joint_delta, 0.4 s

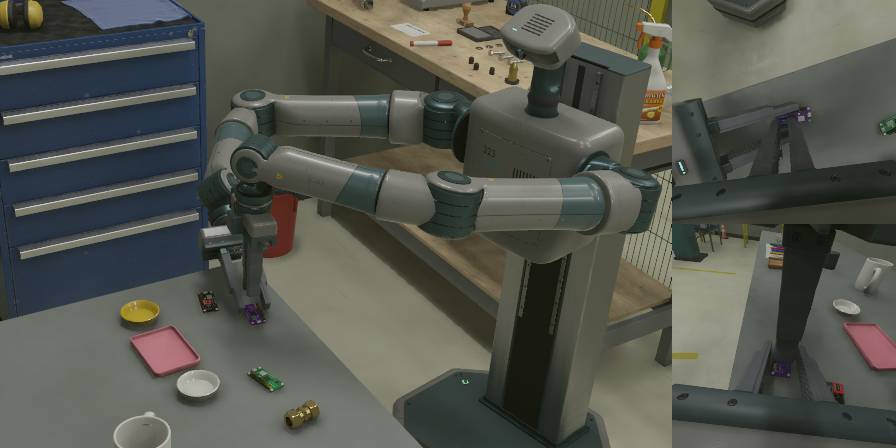R joints 85 51 -90 98 -54 33 -47, 700 -115 24, 30 83 -47, 94 -34 0, 38. L joints 101 -8 -90 49 99 -95 -141, 695 -127 55, 2 -1 -100, 34 94 0, 13. Torso joints 534. Camera 1608 1085 1029, -59 -64 -48, -75 66 5

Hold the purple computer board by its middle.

R491499501498499497493500 L485503497513490511508494
